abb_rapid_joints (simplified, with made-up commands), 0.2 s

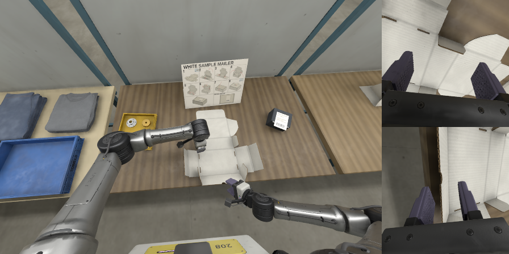R joints 4 67 -78 136 -16 -45 172, 195 -206 98, 45 40 -80, 83 14 53, 40. L joints 58 9 -89 91 58 -87 4, 426 -57 139, 0 1 -100, 98 20 0, 94. Torso joints 509. Base. Head -4 66. Camera 219 -4 814, 41 -3 -91, -7 -100 0
T_ROB_R: MoveAbsJ [3.6,66.8,-77.9,136.2,-16.0,-45.1,172.3], v10, fine, tool0;
T_ROB_R: g_MoveTo 40.1;
T_ROB_L: MoveAbsJ [58.3,8.6,-89.4,90.5,58.4,-86.8,4.2], v10, fine, tool0;
T_ROB_L: g_MoveTo 94.0;
Set_torso [508.6];
Set_base [0.0,0.0,0.0];
Set_head [-4.1,66.0];

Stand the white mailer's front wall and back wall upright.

T_ROB_R: MoveAbsJ [-13.6,63.3,-61.9,132.6,-25.0,-37.0,173.0], v400, fine, tool0;
T_ROB_L: MoveAbsJ [58.5,7.9,-90.4,87.6,58.7,-84.8,-2.1], v80, fine, tool0;
